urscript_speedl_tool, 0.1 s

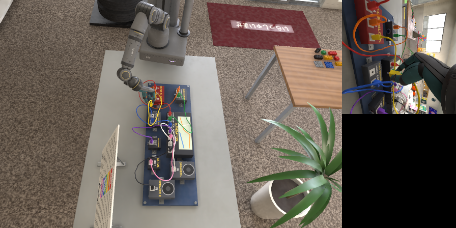R 3 1045 694, 23 79 -56, 93 -1 37, 2, tips 14 29 104, 13 50 105, 5 38 53. Base. Camera 1184, 9 85 52, 99 -11 0

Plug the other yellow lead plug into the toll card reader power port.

speedl(in_tool([0.047, 0.004, 0.097, 0.00, 0.00, 0.00]), a=5)
rq_move(255)
set_thumb([0.000, 0.000, 0.000])
set_index([0.000, 0.000, 0.000])
set_middle([0.000, 0.000, 0.000])
set_base([0.000, 0.000, 0.00])
